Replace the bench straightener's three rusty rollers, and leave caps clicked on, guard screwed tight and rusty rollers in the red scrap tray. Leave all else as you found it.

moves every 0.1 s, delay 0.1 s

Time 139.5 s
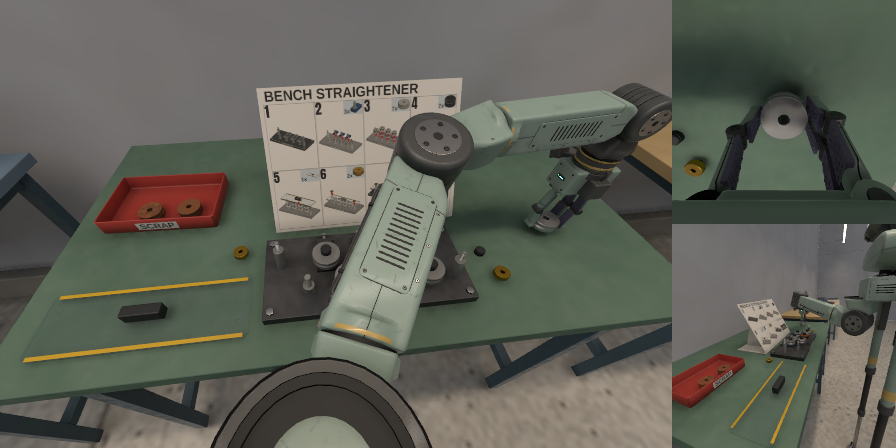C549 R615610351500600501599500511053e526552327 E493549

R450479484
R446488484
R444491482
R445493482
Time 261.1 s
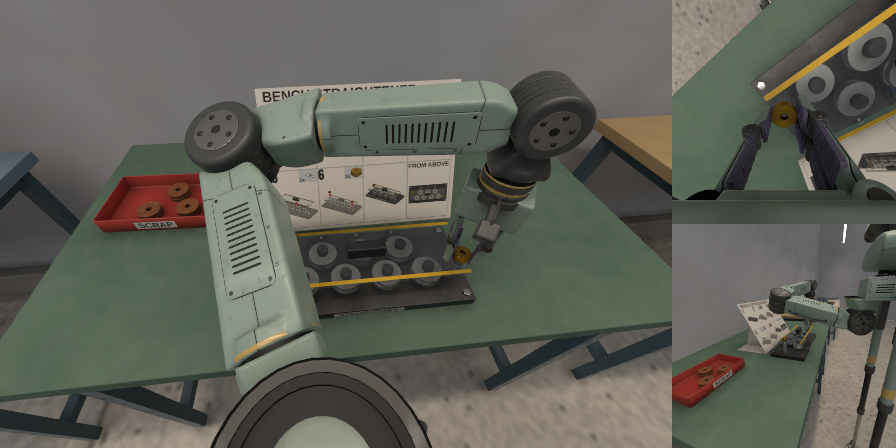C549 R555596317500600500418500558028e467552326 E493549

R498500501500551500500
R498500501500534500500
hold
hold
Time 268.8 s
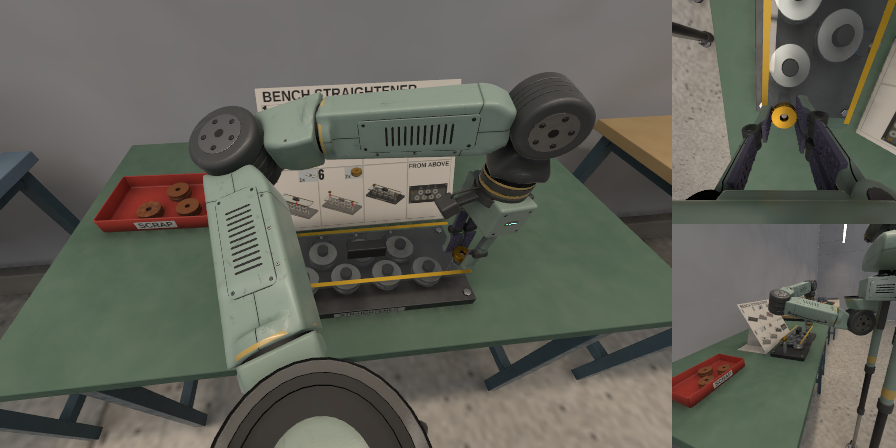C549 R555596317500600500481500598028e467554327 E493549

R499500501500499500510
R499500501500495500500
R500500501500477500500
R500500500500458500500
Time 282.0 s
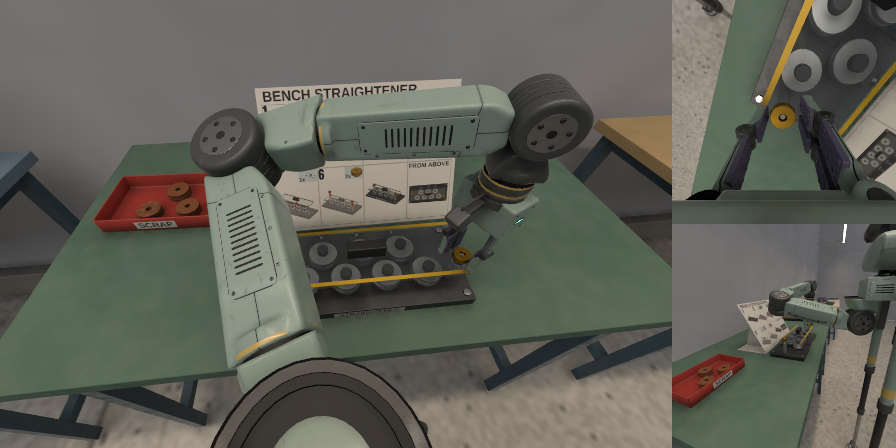C549 R555597317500600500440500580038e467555327 E493549

R500500500500443500500
R500500500500442499500
R500500500500442499500e497486493
R499500500500442500500e498494497
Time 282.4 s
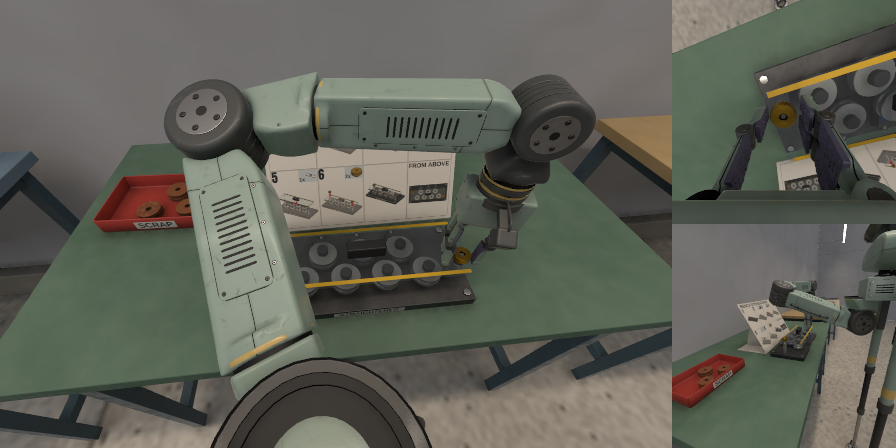C549 R555597317500600500401500512038e466544323 E493549

R500500500500442500500e501501501
R500500500500441500500e500504502
R500500500500442499500e499501500
R500500501500442499500e499500499
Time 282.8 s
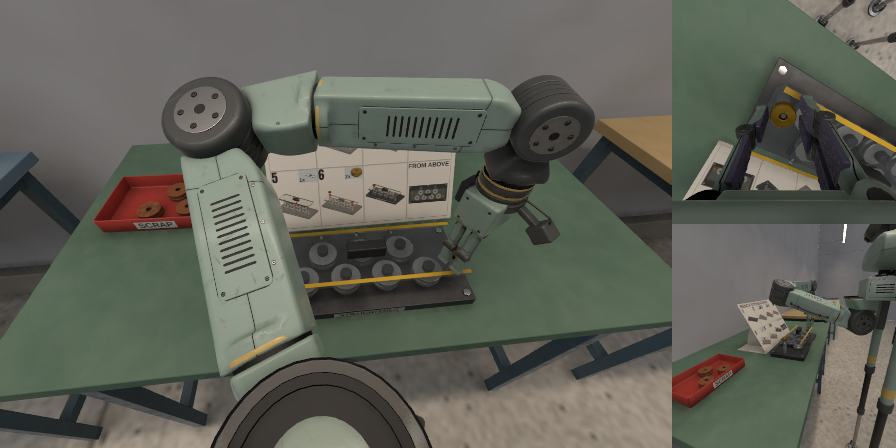C549 R555597317500600500424500435038e465544323 E493549

R500500500500442500500e499497498
R500500500500442500500e501502501
R500500500500441500500e500500500
R500500500500442500500e500503501
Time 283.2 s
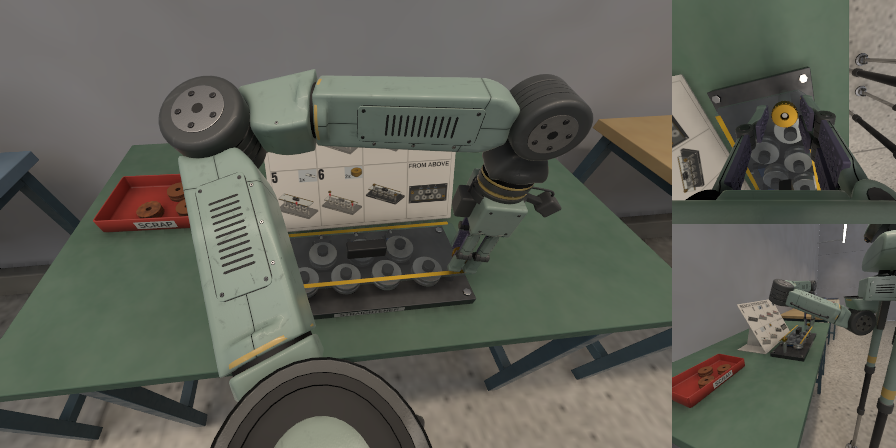C549 R555597317500600500497500400038e465543323 E493549

R500500500500443500500e500498499
R500500500500443500500e500499500
R500500500500443500500e500502501
R500500500500442500500e500500500
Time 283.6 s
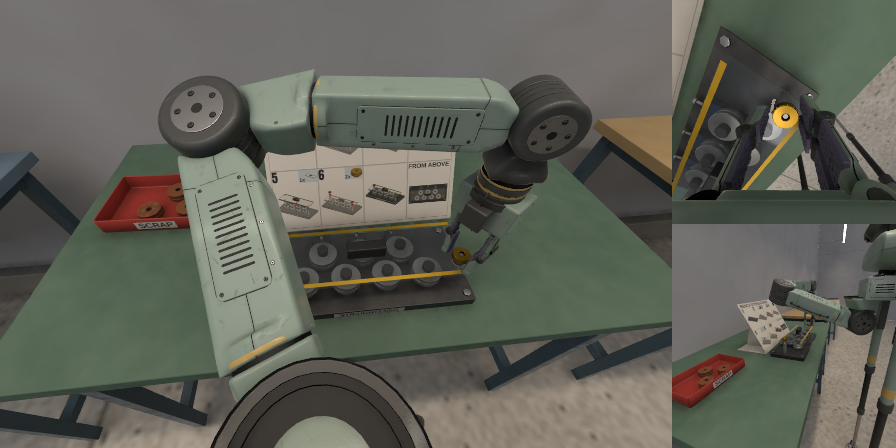C549 R555597317500600500571500429038e465543323 E493549

R500500500500442500500e500499499
R500500500500441500500e500496498
R500500499500441500500e501502501
R500499500500441500500e502501501
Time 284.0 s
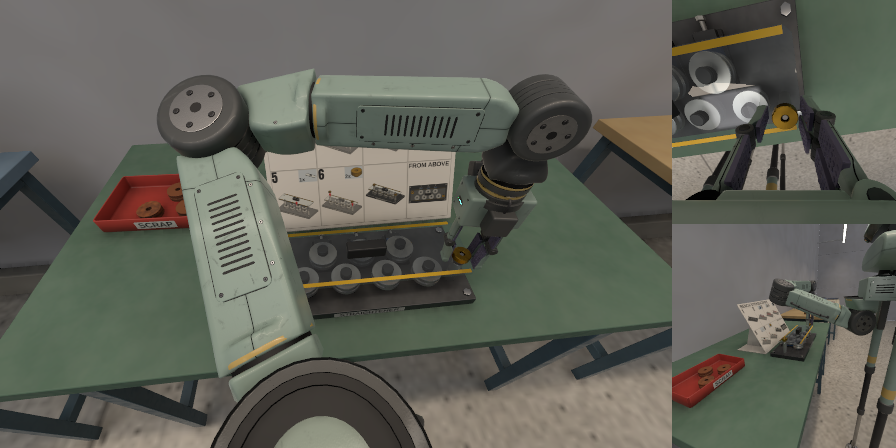C549 R555597317500600500600500503038e465543322 E493549

R500500500500442500500e501503501
R500500500500445500480
R500500500500465500500e500492496
R500500500500490500500
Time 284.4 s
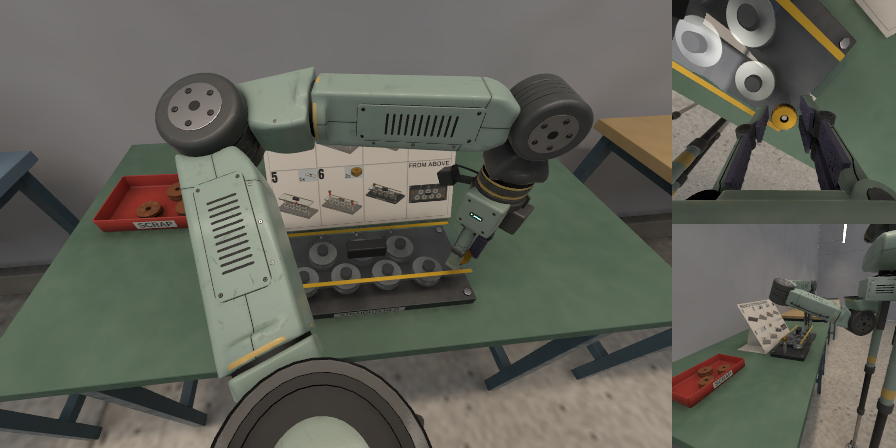C549 R555597317500600500567500574034e465541321 E493549

R500500500500519500500
R500500500500541500500
R500500500500553500500e504524511
R500500500500554500500
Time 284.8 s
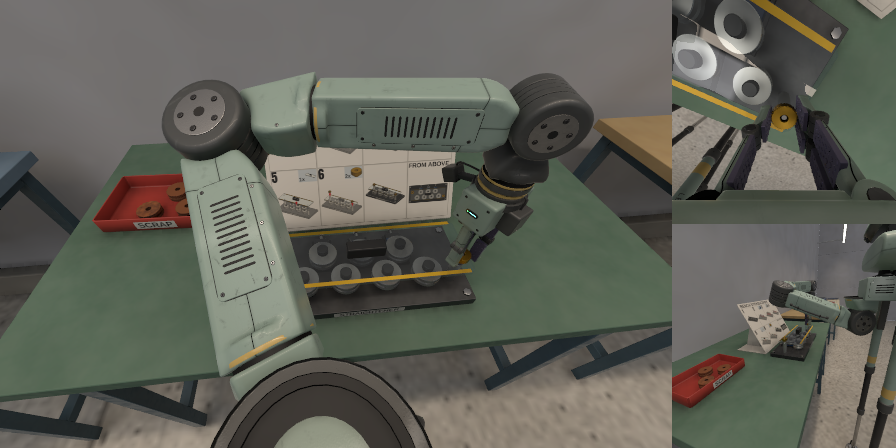C549 R555597317500600500589500546028e465544323 E493549

R500500500500553500500
R499500499500554500500e502508503
R499500499500555500500e500503501
R499500499500554500500e499496498
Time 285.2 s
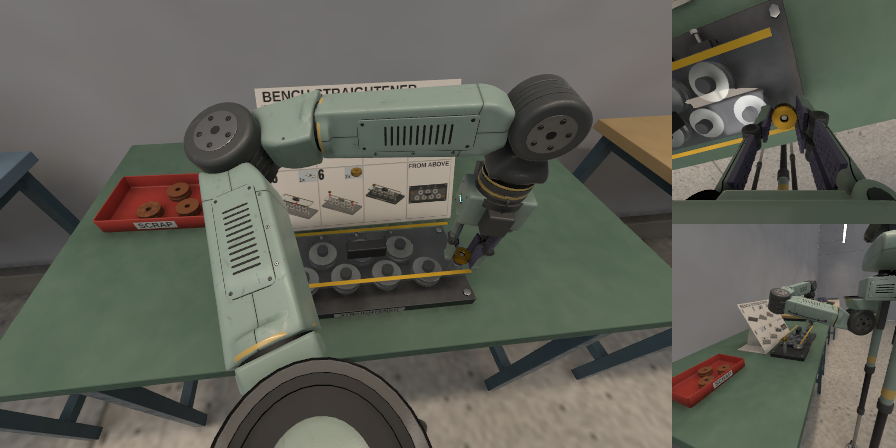C549 R555597317500600500593500463028e466552326 E493549

R499500499500554501500
R498500499500554501500e500500500
R498500500500554501500e500502501
R498500500500555501500e498494498
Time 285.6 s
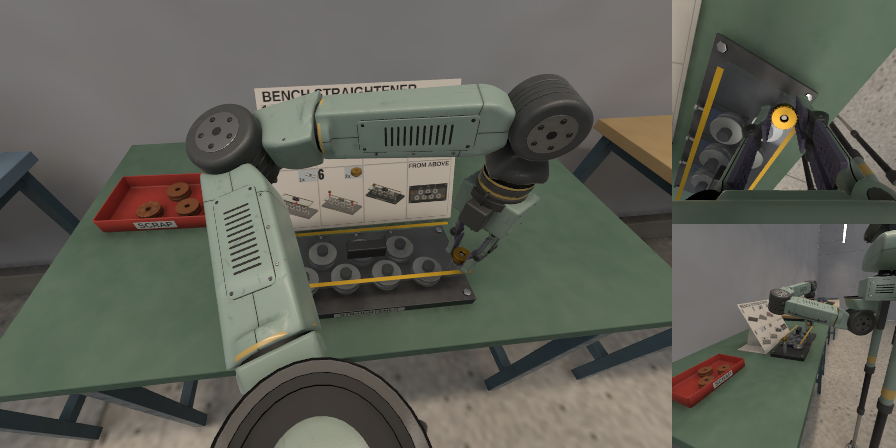C549 R555597317501600500550500413028e467553327 E493549

R498500500500555501500e500499500
R498500500500553501500e499495498
R498500500500553501500e500500500
R497500501500554501500e499498499
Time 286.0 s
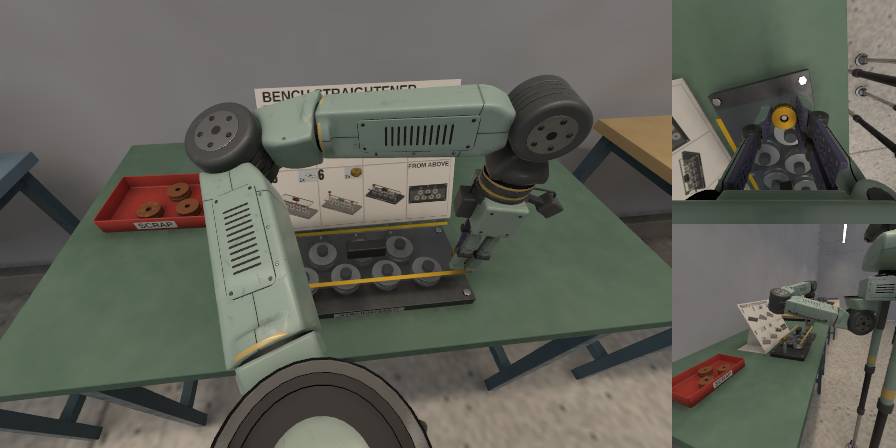C549 R555597317501600500476500403028e467552327 E493549

R497500501500554501500e500500500
R498500501500553501500e499497499
R498500501501555500500e499499499
R498500502501553500500e498496498
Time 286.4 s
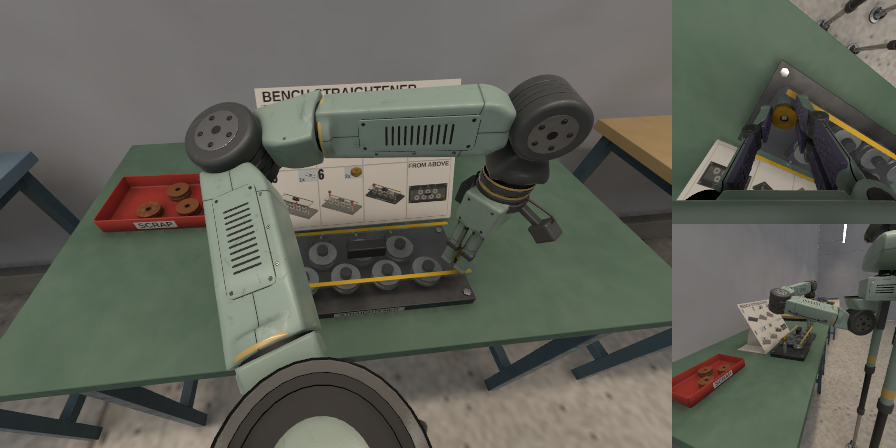C549 R555597317500600500411500455028e467552327 E493549

R498500502501554500500e499499499
R498500502501553500500e500504501
R498500502501548500500e499499499
R499500502500543500500
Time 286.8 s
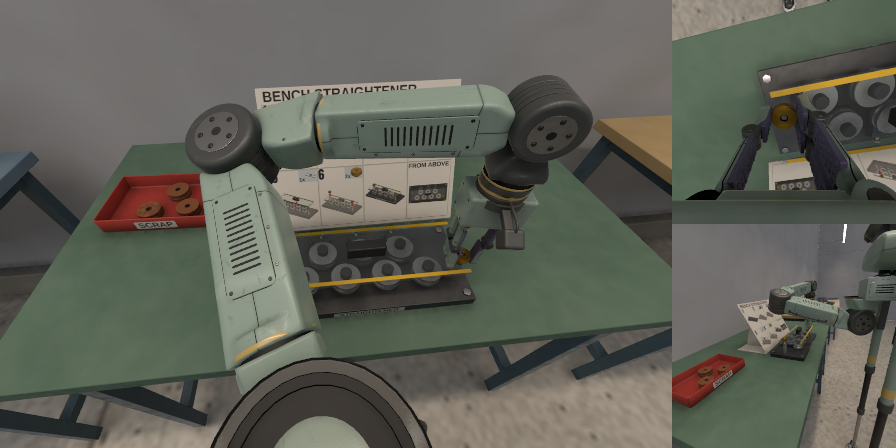C549 R555597317500600500402500519028e467553327 E493549

R499500501500541501500e501504502
R499500501501538500500e499495498
R499500501501525500500
Re497494497
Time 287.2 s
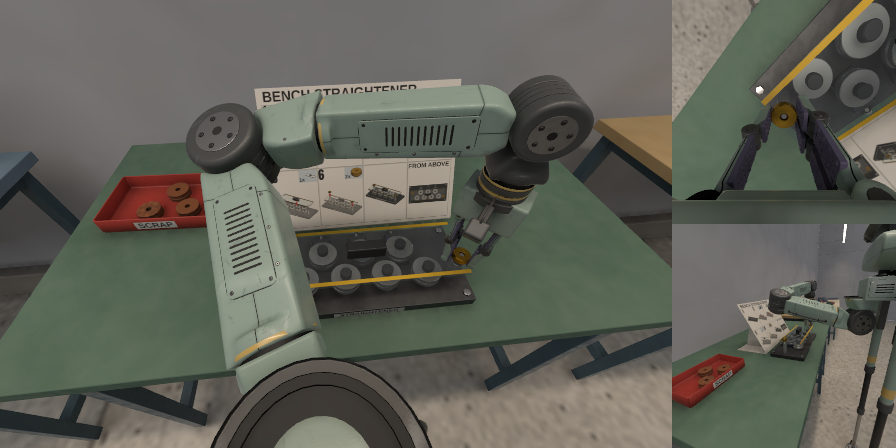C549 R555597317500600500425500566028e467553327 E493549

hold
hold
R499500501500512500500
R499500501500524500500
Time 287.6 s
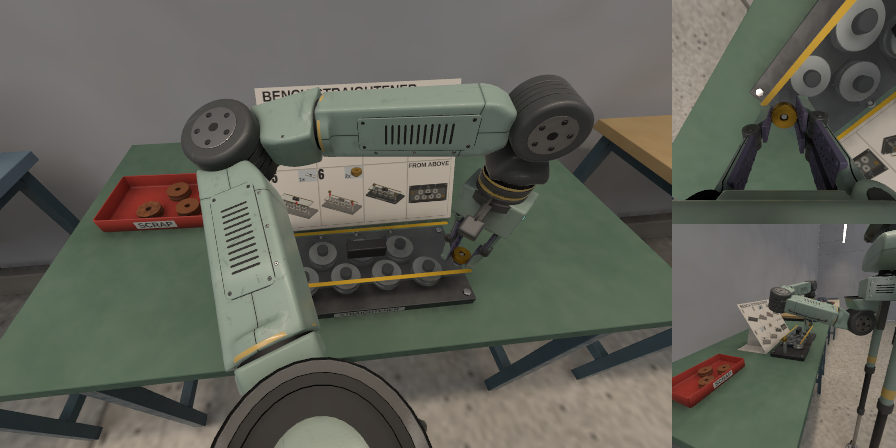C549 R555597317500600500429500570028e466551326 E493549

R499500501500530500500
R499500501500529500500
R499500501500519500500
hold
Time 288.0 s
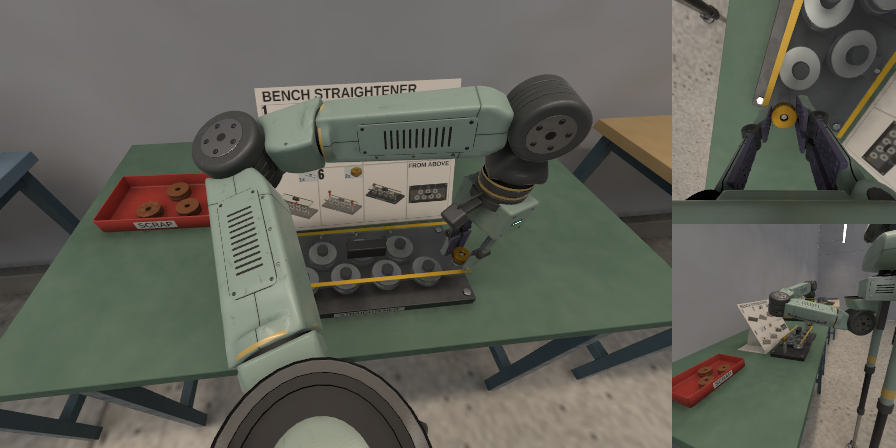C549 R555597317500600500460500592028e467556328 E493549

hold
hold
R500500500500500500500
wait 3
R500500500500500500510
hold
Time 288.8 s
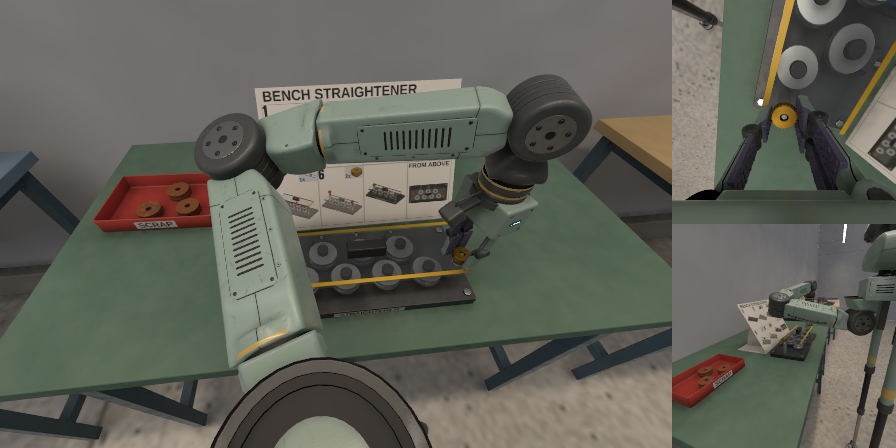C549 R555597317501600500463500593028e468557328 E493549

hold
hold
R500497500
R499488501e498481494
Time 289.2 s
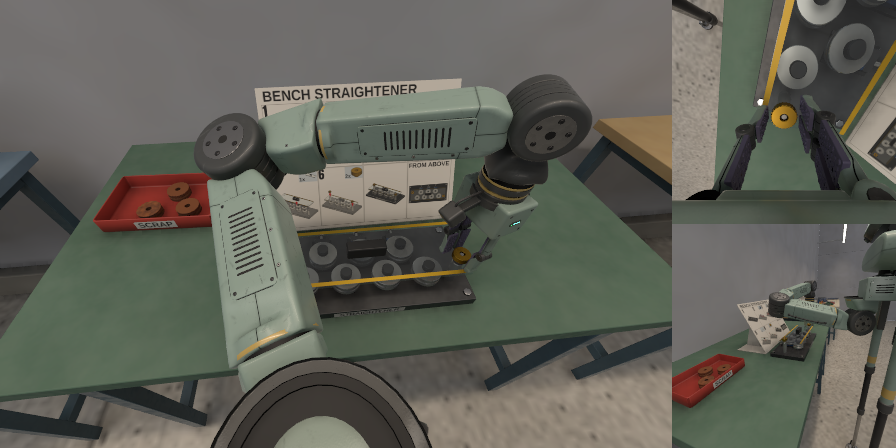C549 R555597317501600500463500593038e468557328 E493549

R499476501501500501540e497468490
R498463501501500501540e500469490
R497456500500500500540e502477492
R493454500499500500540
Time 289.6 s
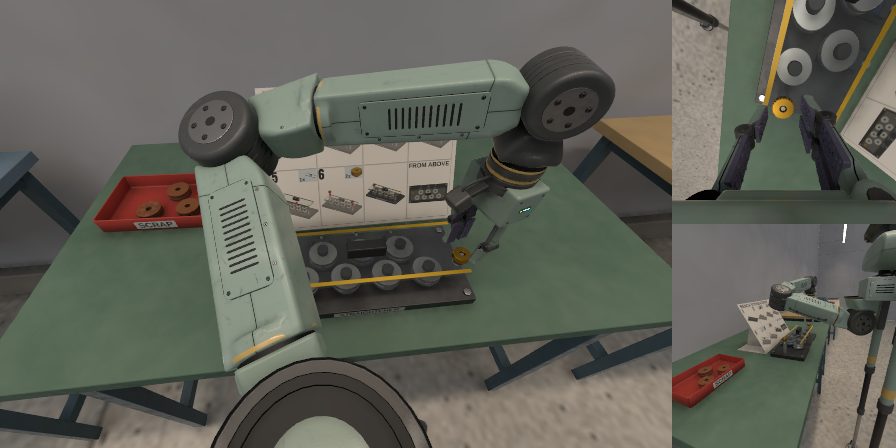C549 R555585317500600501463499593046e467545324 E493549

R489463499500500500540
R486476499500500500540
R486488499500500500533
hold
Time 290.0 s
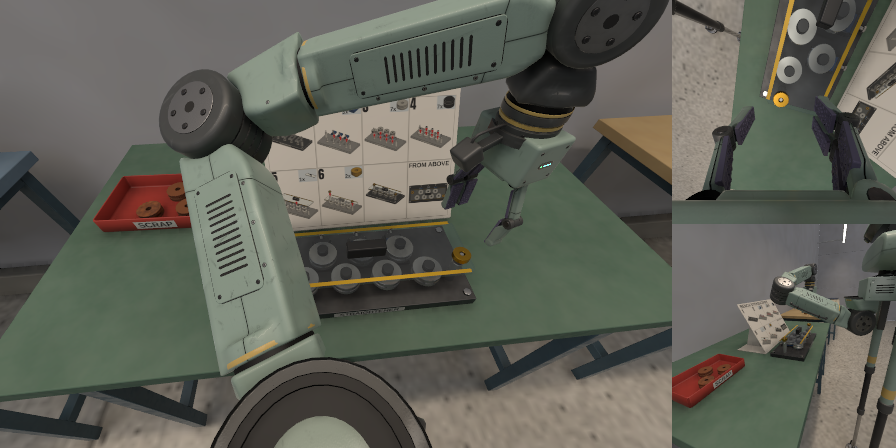C549 R551573317500600501463500593076e465541322 E493549

R497499500
hold
R500500500
hold
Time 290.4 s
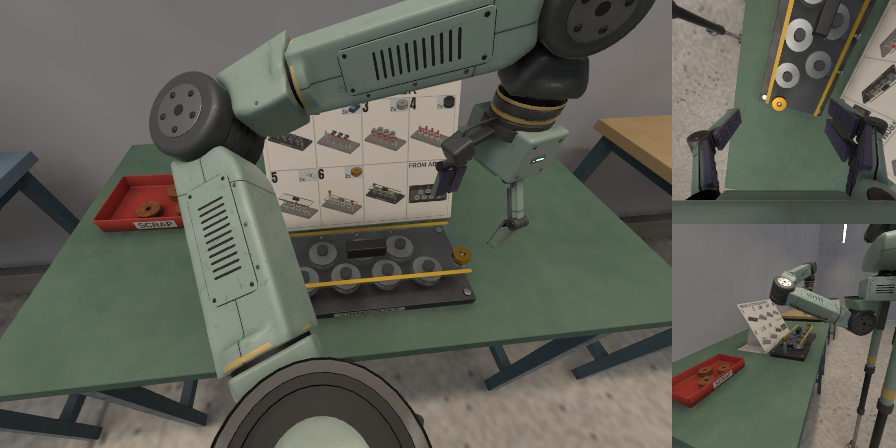C549 R549572317500600500463500593100e464541321 E493549

hold
hold
hold
hold
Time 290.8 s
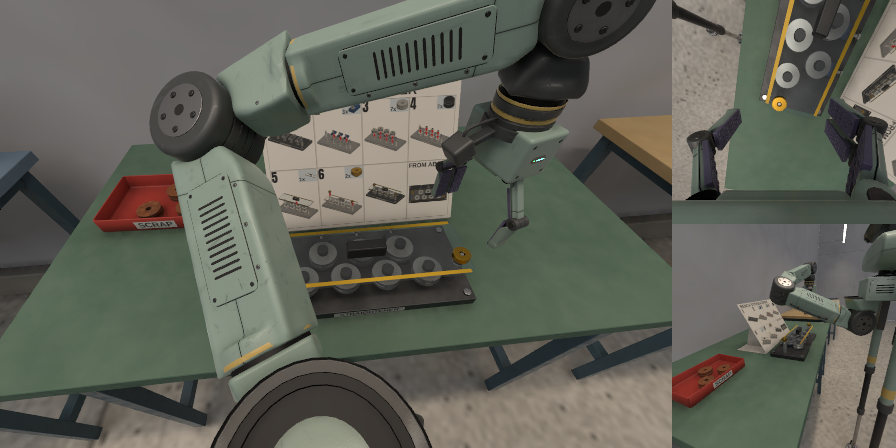C549 R549572317500600500463500593100e464541321 E493549

hold
hold
hold
hold
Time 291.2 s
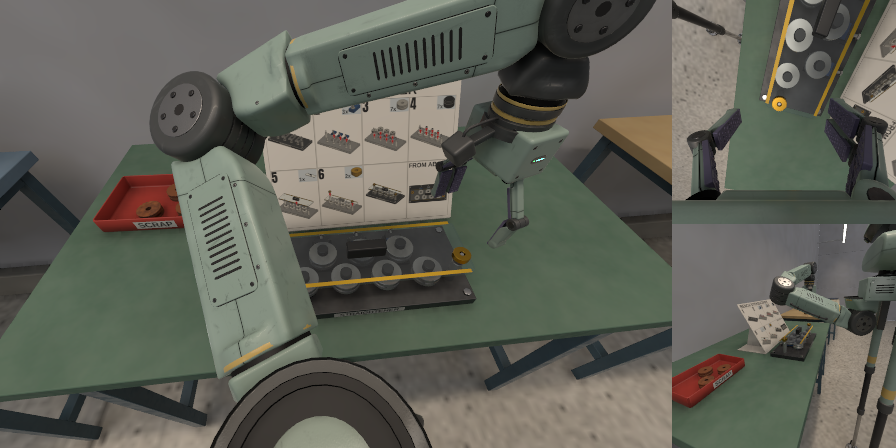C549 R549572317500600500463500593100e464541321 E493549

done
